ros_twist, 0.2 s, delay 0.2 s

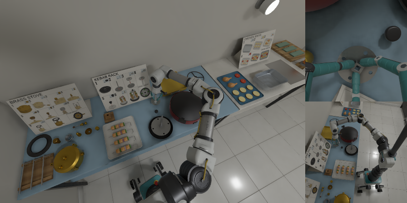R 616 -353 48, 0 -1 -100, 15 99 -1, 13, tips 0 -9 198, 13 7 199, -13 7 199. Base. Camera 140 -44 931, 46 -27 -85, -50 -86 0

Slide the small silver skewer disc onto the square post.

twist: {linear: {x: -0.069, y: 0.038, z: 0.152}, angular: {x: 0.04, y: -0.01, z: 0.00}}
gripper: {position: 0.000}
thumb: {thumb_x: 0.000, thumb_y: 0.000, thumb_z: 0.000}
index: {index_x: 0.000, index_y: 0.000, index_z: 0.000}
middle: {middle_x: 0.000, middle_y: 0.000, middle_z: 0.000}
cmd_vel: {linear: {x: 0.000, y: 0.000}, angular: {z: 0.00}}
